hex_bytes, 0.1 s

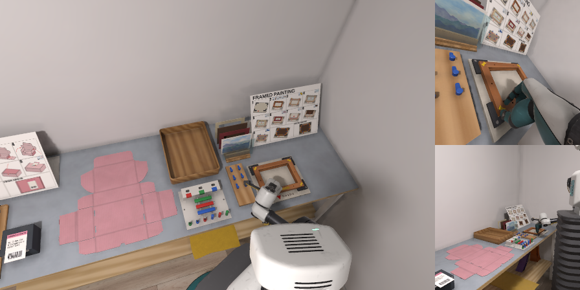R 320 1244 598, 4 100 7, 54 -9 84, 4, tips 15 34 124, 16 61 125, 7 45 63, -10 42 56, -22 41 51. Base. Camera 1292, 5 82 57, 100 -6 0

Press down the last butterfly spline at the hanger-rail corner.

7FA7C17E18F47FB803F0C8008008008008008008007F38418007F380280C7E7835800800800
